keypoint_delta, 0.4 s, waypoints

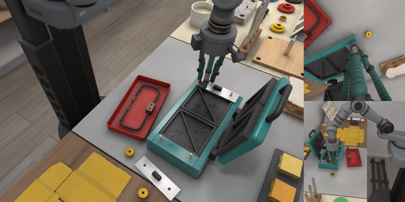R 187 561 567, 0 100 0, 28 0 96, 33. Base. Camera 647, 1 77 64, 100 -1 0

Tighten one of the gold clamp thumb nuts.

R499499500521501498479501502 B500500500
